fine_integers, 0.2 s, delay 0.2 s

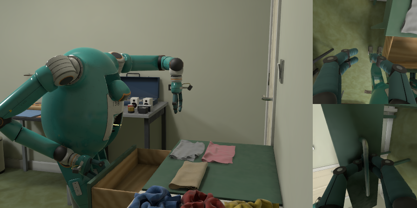R 160 -197 734, 94 -1 -34, -34 0 -94, 0, tips 0 -2 142, 12 1 145, -12 1 144. L 373 234 954, 1 0 -100, 0 -100 0, 32, tips 0 25 146, 12 -24 147, -12 -24 147. Base. Camera 759 -1509 1299, -27 95 -17, 96 27 -1
15984,-19688,73445,-14524,14621,-10301,0,0,-222,14231,1151,50,14498,-1152,132,14413,37346,23351,95437,-31387,-52,-231,3178,0,2501,14558,1152,-2405,14671,-1151,-2368,14682,0,0,0

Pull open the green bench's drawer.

16151,-19683,73456,-14525,14620,-10301,0,0,1867,12702,1152,-1904,13292,-1151,-1542,13438,37294,23357,95557,-31387,-53,-233,3180,0,2510,14555,1152,-2416,14665,-1151,-2349,14674,19,-3,1
